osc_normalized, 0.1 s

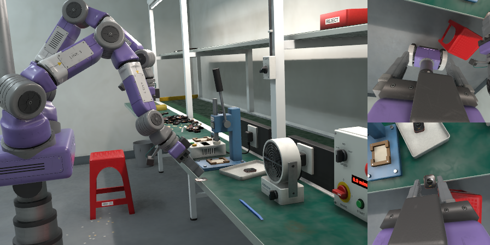R 542 -169 34, 64 0 -77, 1 -100 0, 42. L 427 47 184, 0 0 -100, 0 -100 0, 94. Camera 225 -1368 397, 23 96 -16, 97 -24 -6

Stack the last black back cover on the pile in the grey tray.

[0.008, 0.003, -0.038, 0.000, 0.000, 0.000, 0.10, 0.000, 0.000, 0.000, 0.000, 0.000, 0.000, -1.00]
